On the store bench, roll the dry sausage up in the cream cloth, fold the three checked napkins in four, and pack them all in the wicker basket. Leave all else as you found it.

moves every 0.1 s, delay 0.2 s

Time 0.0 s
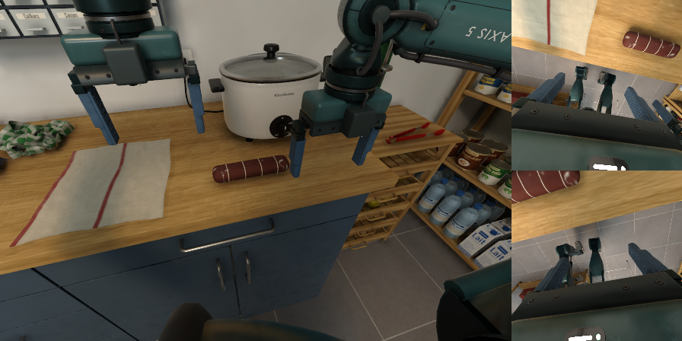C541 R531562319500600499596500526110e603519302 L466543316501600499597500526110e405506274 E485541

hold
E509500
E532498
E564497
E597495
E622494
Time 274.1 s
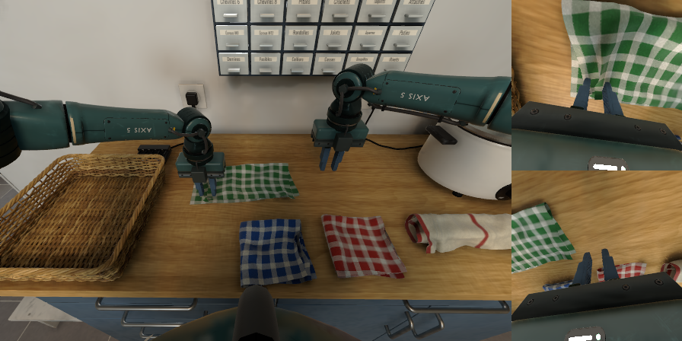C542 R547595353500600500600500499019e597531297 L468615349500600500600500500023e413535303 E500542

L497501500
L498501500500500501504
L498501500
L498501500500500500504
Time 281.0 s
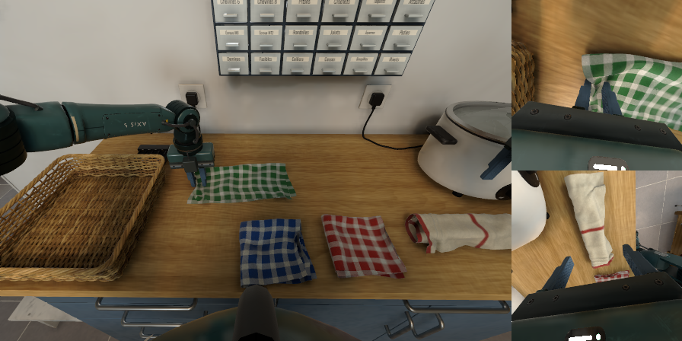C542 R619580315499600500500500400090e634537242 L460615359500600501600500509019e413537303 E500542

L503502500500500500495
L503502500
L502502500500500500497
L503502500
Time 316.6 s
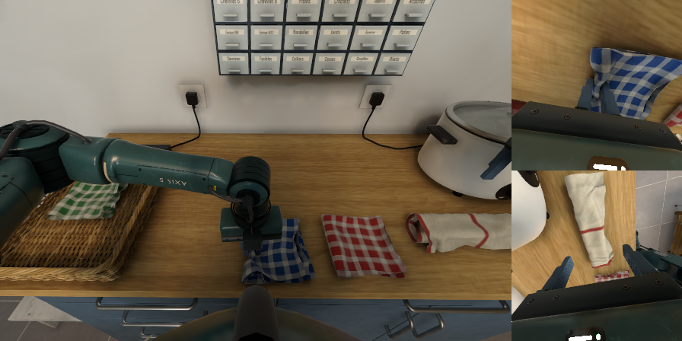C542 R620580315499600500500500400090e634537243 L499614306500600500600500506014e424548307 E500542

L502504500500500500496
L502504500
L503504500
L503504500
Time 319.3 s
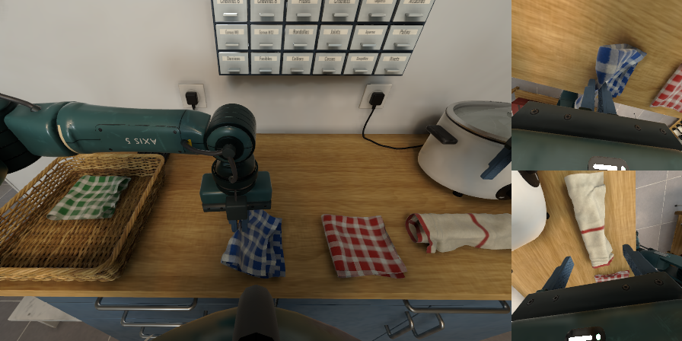C542 R619580315499600500500500400090e634537242 L493593308500600500600500506008e417537305 E500542

hold
L500500500
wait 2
L497496501
L492489501
L489484502
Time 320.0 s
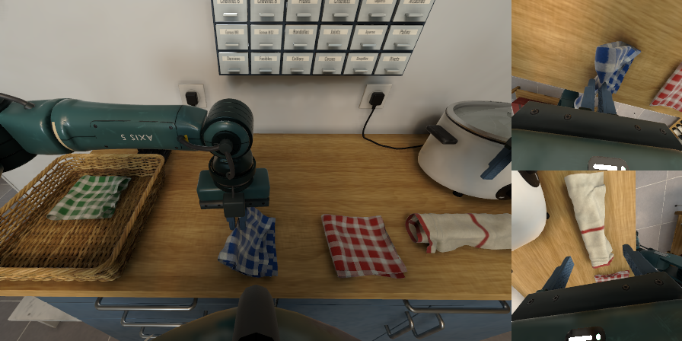C542 R619580315499600500500500400090e634537242 L492592308500600500600500506008e416536304 E500542

L489483502
L489483502
L488483502
L488483501
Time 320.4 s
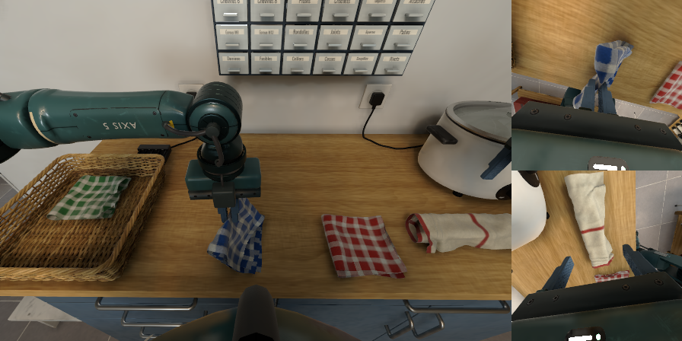C542 R620580315499600500500500400090e634537242 L488586309500600500600500506008e413534303 E500542

L488484501
L488485502e489489493
L487486502e490491493
L485486502e488494492
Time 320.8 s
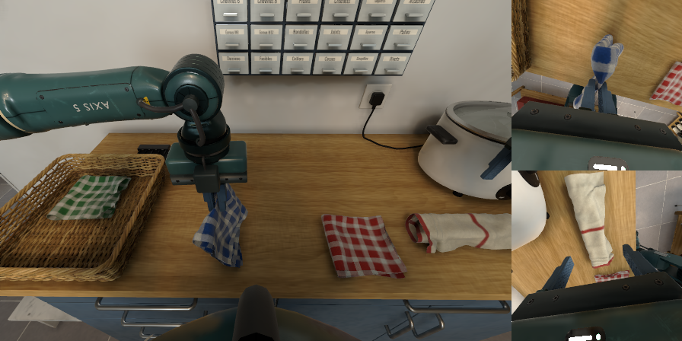C542 R619580315499600500500500400090e634537242 L482578310500600500600500506008e407529299 E500542

L484487502
L484488502
L485488501
L484488502
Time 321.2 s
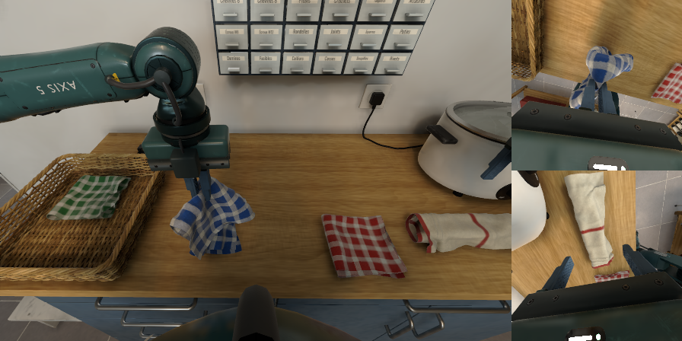C542 R620580315499600500500500400090e634537242 L476573311500600500600500506008e402527297 E500542

L484488502
L484487502
L485487502
L489491501
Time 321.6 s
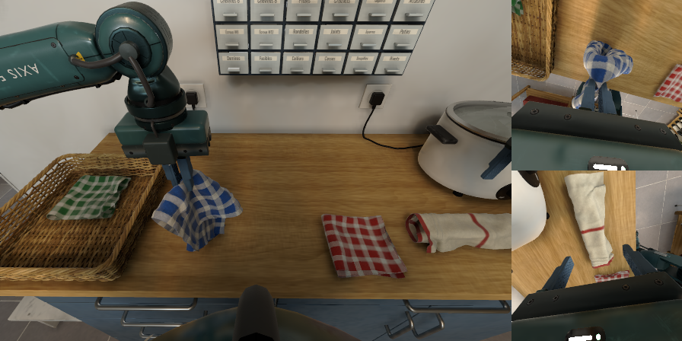C542 R620580315499600500499500400090e634537242 L469567312500600500600500506008e397526293 E500542

hold
L499500500
L500500500
hold
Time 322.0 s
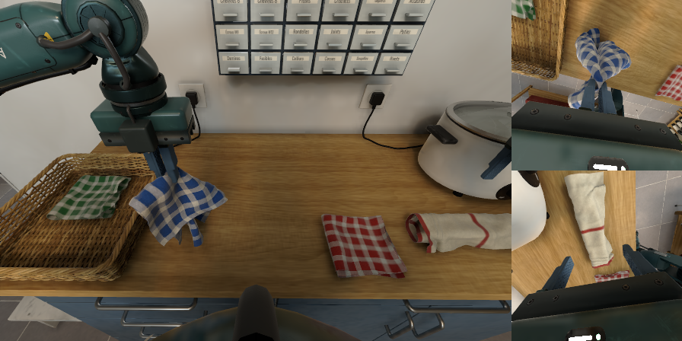C542 R620580315499600500500500400090e634537242 L465564312500600500600500506008e394525290 E500542

hold
L500500500500501500500
hold
hold
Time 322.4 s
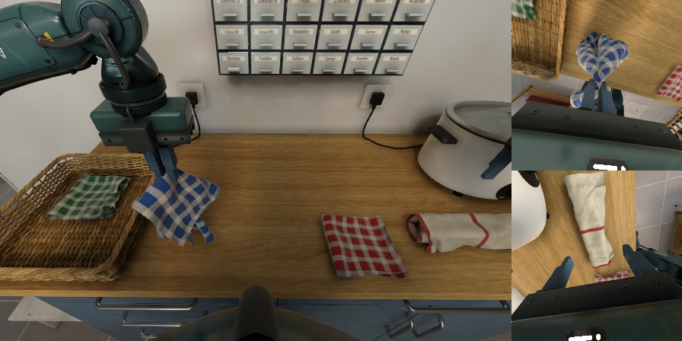C542 R619580315499600500500500400090e634537242 L465564312500600500600500505008e394525290 E500542

hold
hold
hold
hold
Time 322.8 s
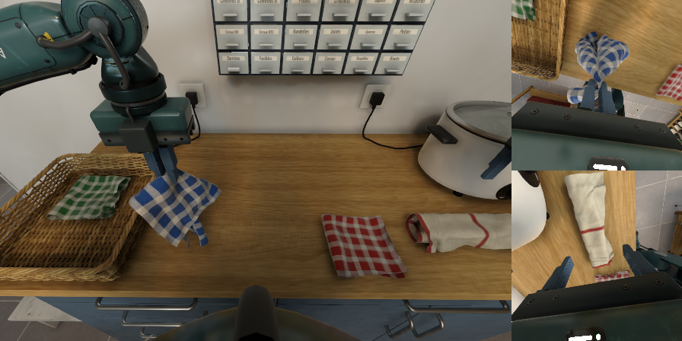C542 R619580315499600500500500400090e634537242 L465564312500600500600500505008e394525290 E500542

hold
hold
hold
hold
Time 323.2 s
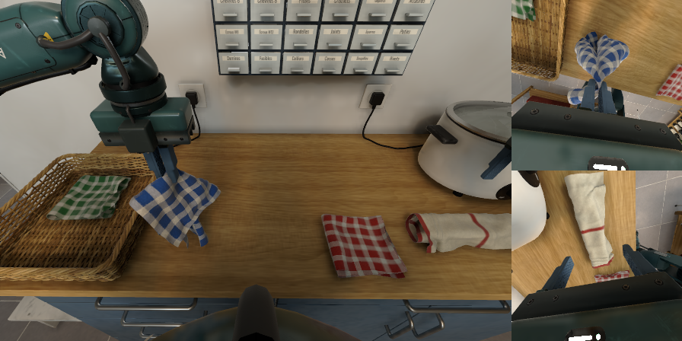C542 R619580315499600500500500400090e634537242 L465564312500600500600500505008e394525290 E500542

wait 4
L508500502
L517500503
L521501504
L520501504
L519501504
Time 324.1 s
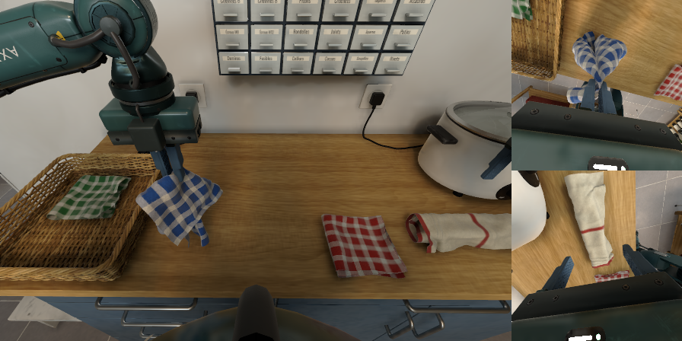C542 R620580315500600500500500400090e634537242 L468564313500600500600500505008e397525292 E500542

L519501503
L519501503e517493508
L519500503e517495508
L518500503e517498508
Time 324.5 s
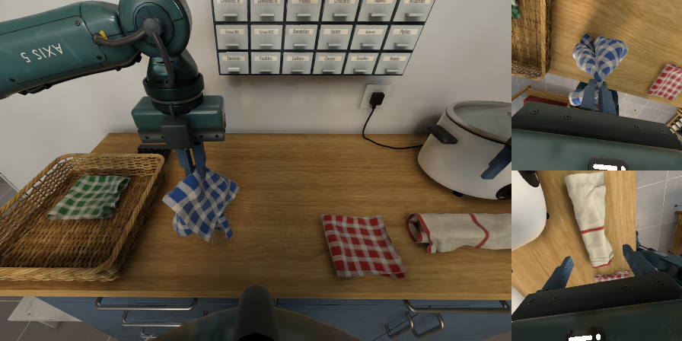C542 R620580315500600500500500400090e634537242 L477564314500600500600500505008e405524297 E500542

L516502503e516499507
L515502503
L515501503
L515501503
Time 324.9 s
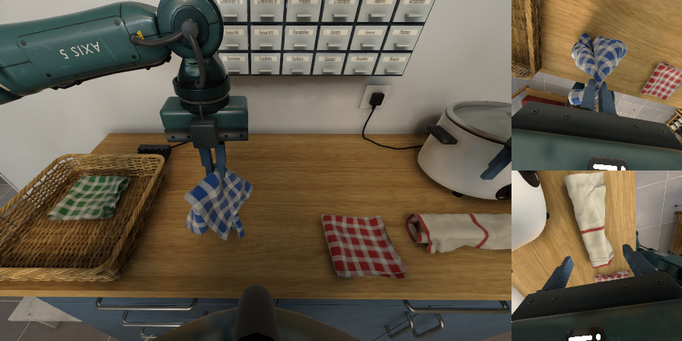C542 R619580315500600500500500400090e634537242 L485565315500600499600500505008e412523300 E500542

L515502502
L514502502
L514502503
L515502503
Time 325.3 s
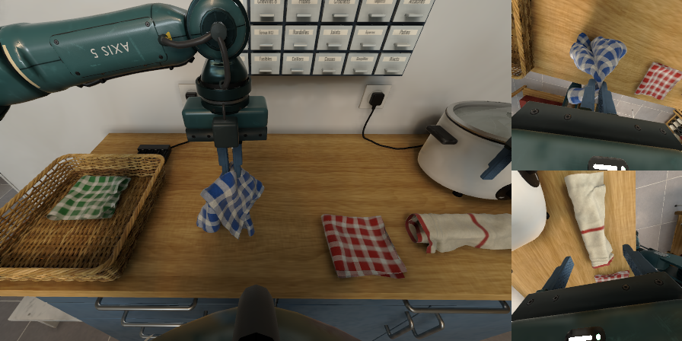C542 R619580315499600500500500400090e634537242 L492566316500600499600500505008e418522303 E500542

L514501502
L508501501
hold
L500500500
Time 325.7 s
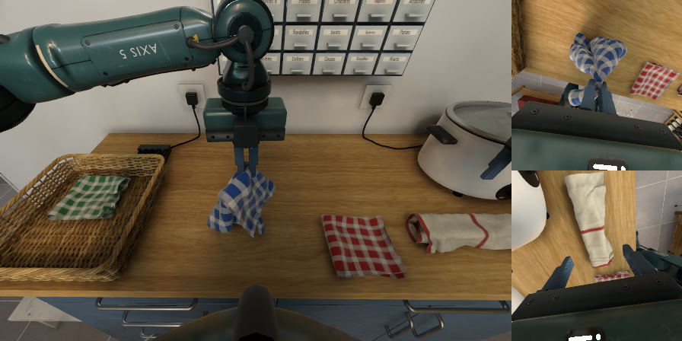C542 R619580315499600500500500400090e634537242 L498566317500600499600500505008e424522305 E500542

hold
hold
hold
hold
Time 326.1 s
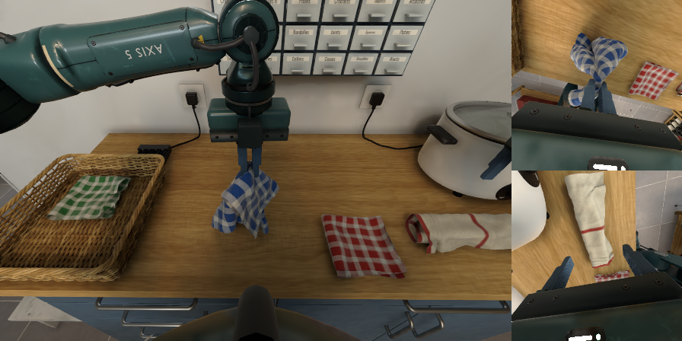C542 R619580315499600500500500400090e634537242 L499566318500600499600500505008e424523305 E500542

hold
hold
hold
hold
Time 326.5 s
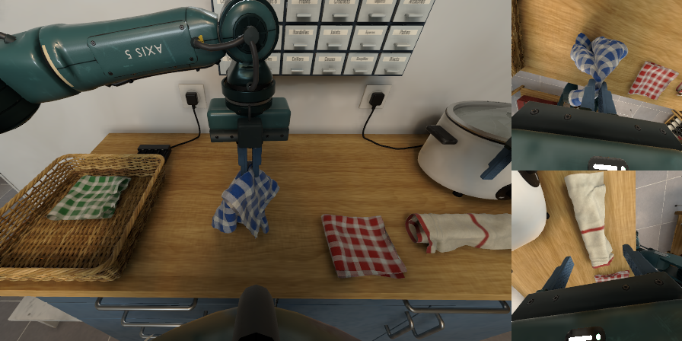C542 R619580315499600500500500400090e634537242 L499566318500600500600500505008e424523305 E500542

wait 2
L509501500
L518503500
L522504500
L520504501
L518504501
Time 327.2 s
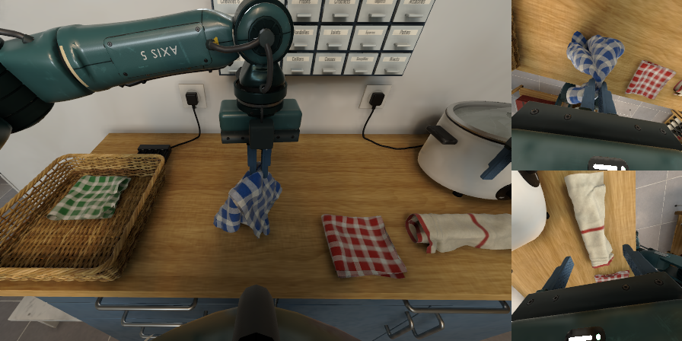C542 R619580315499600500500500400090e634537242 L504567317500600499600500505008e428523306 E500542

L516505500
L513506500
L509507500
L504508500
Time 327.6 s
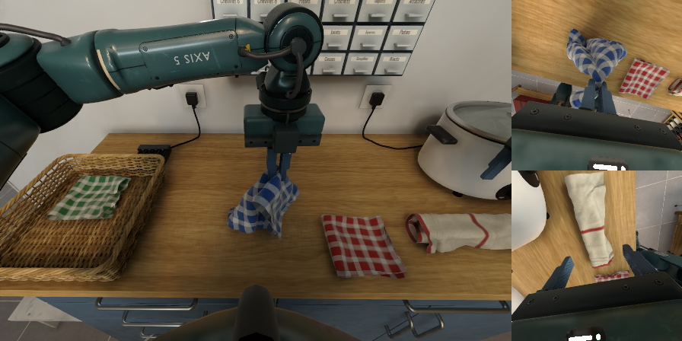C542 R619580315499600500500500400090e634537242 L511569317500600499600500505008e436523307 E500542

L500508500
L497508500
L494508500
L492508500
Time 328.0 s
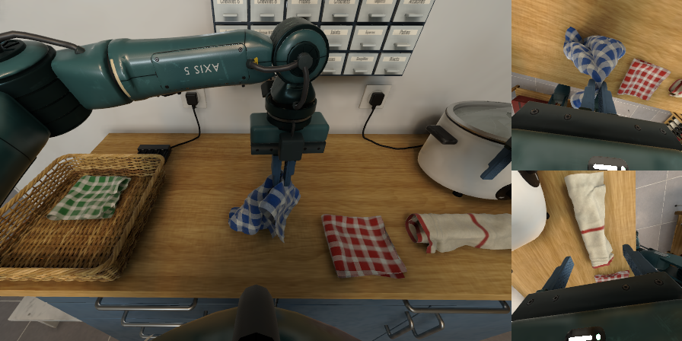C542 R619580315499600500500500400090e634537242 L513573318500600499600500505008e438525307 E500542

L491507500
L490507500
L489508500
L488509500
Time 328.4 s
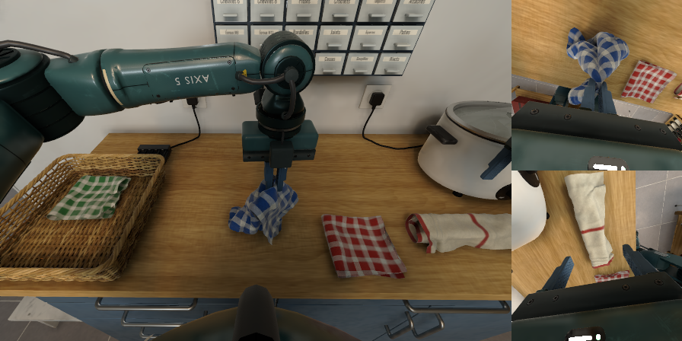C542 R619580315499600500500500400090e634537242 L509576317500600499600500505008e435527307 E500542

L487509499
L485509499
L485508500
L485508500e486501497
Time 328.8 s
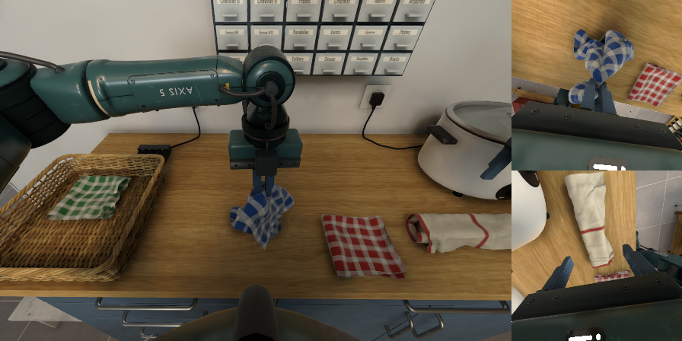C542 R619580315499600500500500400090e634537242 L504580317500600500600500505008e429529307 E500542

L484509500
L483508500
L482508499
L482507499
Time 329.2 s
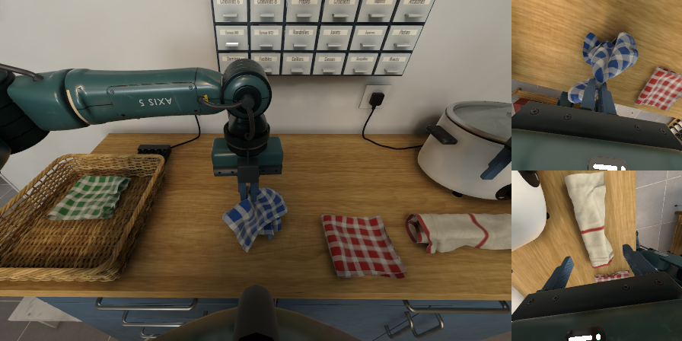C542 R619580315499600500500500400090e634537242 L496584318500600500600500505008e421531305 E500542

L482507500
L481506500
L481505500
L482504500
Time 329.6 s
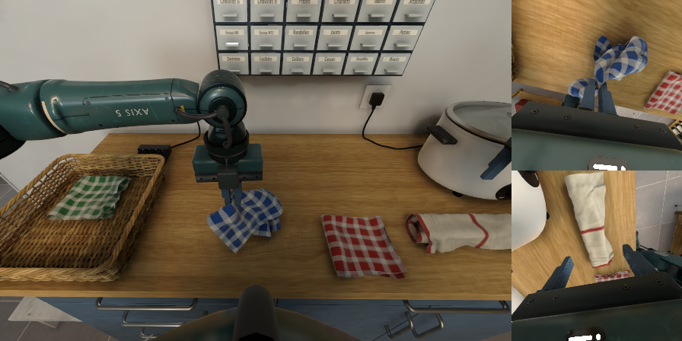C542 R619580315499600500500500400090e634537242 L488587318500600500600500505008e413533303 E500542

L482502500
L482501499
L482501499
L482501500
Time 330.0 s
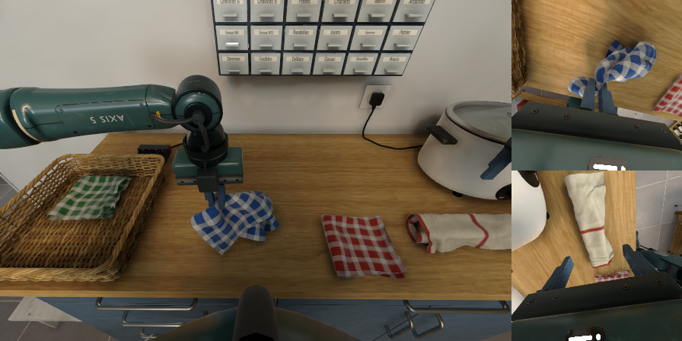C542 R619580315499600500500500400090e634537242 L480588318500600500600500505008e407534300 E500542

L482501500
L482500500
L482500500
L482500500
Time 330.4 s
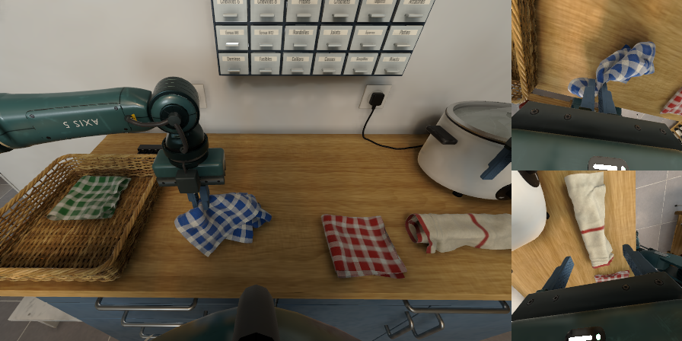C542 R620580315499600500500500400090e634537242 L472589317500600500600500505008e400534296 E500542

L484501500
L490501500
hold
hold
